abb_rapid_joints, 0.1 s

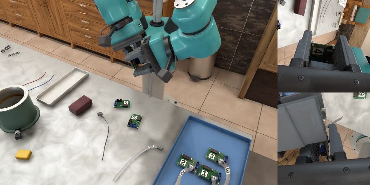R joints -23 37 93 4 32 21, 666 4 1037, 25 47 -85, 0 -88 -48, 19. L joints -11 46 73 48 59 160, 710 1 1050, 5 -87 -48, -14 -48 86, 39. Camera 1184 95 1395, -72 -13 -68, -16 99 -1
T_ROB_R: MoveAbsJ [-23.4,37.4,93.2,3.8,32.5,21.5], vmax, fine, tool0;
T_ROB_R: g_MoveTo 19.2;
T_ROB_L: MoveAbsJ [-11.2,45.9,72.7,47.8,58.8,159.6], vmax, fine, tool0;
T_ROB_L: g_MoveTo 38.9;

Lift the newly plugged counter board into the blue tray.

T_ROB_R: MoveAbsJ [-23.5,37.4,93.2,3.2,32.6,22.2], vmax, fine, tool0;
T_ROB_R: g_MoveTo 6.8;
T_ROB_L: MoveAbsJ [-11.4,45.7,73.0,47.6,58.2,159.9], vmax, fine, tool0;
T_ROB_L: g_MoveTo 26.0;
